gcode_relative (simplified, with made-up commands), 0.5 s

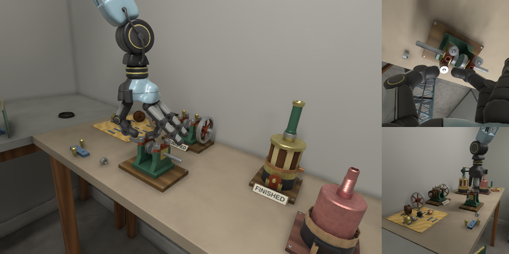R 563 -112 978, 1 -8 -100, 19 -98 9, 23, tips 0 -24 157, 30 125 157, 0 22 160, -30 125 157. Base. Camera 68 -464 1253, 87 35 -36, 40 -91 9

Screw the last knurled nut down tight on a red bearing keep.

G91 G1 X1.0 Y1.3 Z0.5 A2.4 B0.8 C49.6 S23.0
